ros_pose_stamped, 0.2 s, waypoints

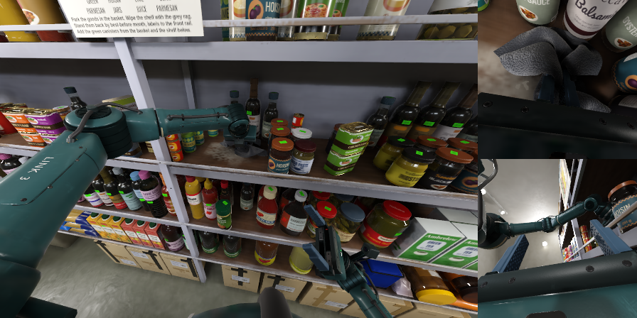R 363 -115 1083, 12 65 75, 98 -18 -1, 100. L 682 100 1119, 65 0 -76, 3 -100 2, 10. Base. Head 10 35. Camera 115 16 1439, 81 14 -57, 17 -98 0
right_pose: {position: {x: 0.3633, y: -0.1146, z: 1.0831}, orientation: {x: -0.276, y: -0.225, z: -0.715, w: 0.601}}
right_gripper: {position: 0.1000}
left_pose: {position: {x: 0.6821, y: 0.0999, z: 1.1185}, orientation: {x: 0.937, y: 0.017, z: 0.348, w: 0.004}}
left_gripper: {position: 0.0100}
base: {forward: 0.0000, left: 0.0000, turn_left: 0.000}
head: {pan: 0.175, tilt: 0.611}

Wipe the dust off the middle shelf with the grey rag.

right_pose: {position: {x: 0.3637, y: -0.1147, z: 1.0832}, orientation: {x: -0.276, y: -0.225, z: -0.715, w: 0.601}}
left_pose: {position: {x: 0.6381, y: 0.1021, z: 1.1127}, orientation: {x: 0.941, y: 0.019, z: 0.338, w: 0.000}}
left_gripper: {position: 0.0063}
base: {forward: -0.0001, left: 0.0000, turn_left: 0.000}
